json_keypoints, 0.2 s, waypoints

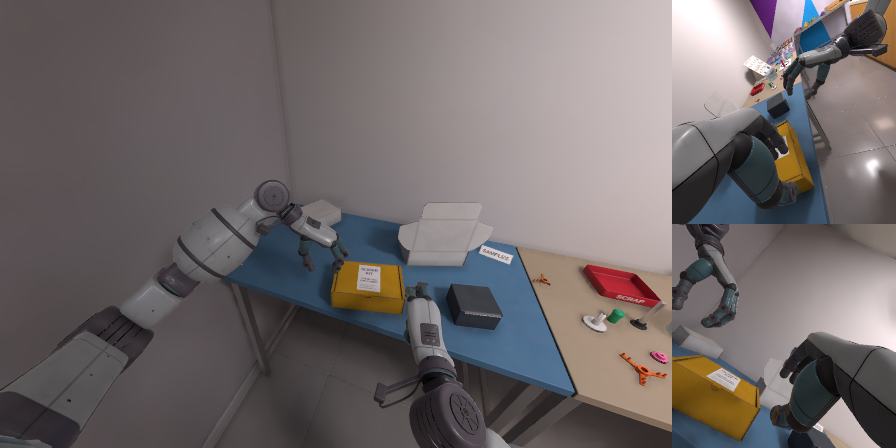R 560 -65 1040, 76 6 -64, 64 6 77, 49, tips 21 23 153, 30 93 155, 6 93 155. L 627 191 1068, 1 -7 -100, -20 98 -7, 50, tips 21 -23 153, 30 -93 154, 6 -93 154. Base. Head 15 33. Camera 142 23 1547, 81 22 -54, 26 -97 0
{"right": {"points": [468.8, -71.2, 1117.6, 538.3, -66.6, 1013.9, 582.7, -62.4, 1067.0], "thumb": [21.0, 23.3, 153.1], "index": [29.6, 93.1, 154.6], "middle": [5.7, 93.0, 154.7]}, "left": {"points": [626.6, 199.0, 1187.6, 620.3, 225.0, 1065.5, 634.5, 156.6, 1070.3], "thumb": [21.3, -22.8, 152.8], "index": [29.5, -93.4, 154.4], "middle": [5.6, -93.1, 154.2]}, "base": [0.0, 0.0, 0.000], "head": [0.260, 0.575]}

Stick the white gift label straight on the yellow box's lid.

{"done": true}
